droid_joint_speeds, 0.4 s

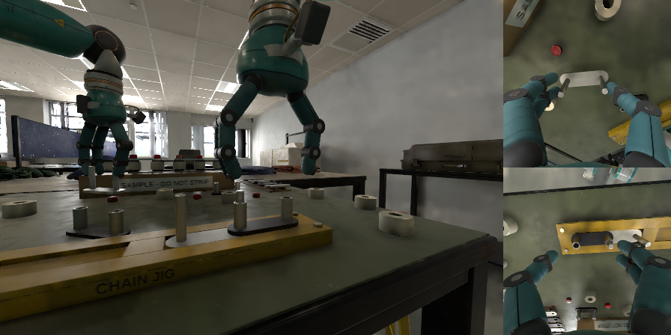R joints 133 50 -79 112 111 -88 -22, 402 -17 96, 0 0 -100, -39 92 0, 87, tips 0 -53 145, 12 52 147, -12 52 146. L joints 125 82 -87 96 -74 90 -72, 534 302 83, 1 0 -100, -37 -93 -1, 68, tips 0 37 146, 12 -50 147, -12 -47 146. Torso joints 370. Base. Camera 184 3 101, 100 3 -5, 3 -100 0

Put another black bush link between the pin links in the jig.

[0.00, 0.00, 0.00, 0.00, 0.00, 0.00, 0.00, 0.31, 0.000, 0.000, 0.000, 0.000, 0.000, 0.000, 0.000, 0.000, 0.000, 0.00, 0.01, 0.00, 0.00, 0.00, 0.00, 0.00, 0.58, 0.000, 0.000, 0.000, 0.000, 0.000, 0.000, 0.000, 0.000, 0.000, 0.000, 0.040, -0.084, 0.293]
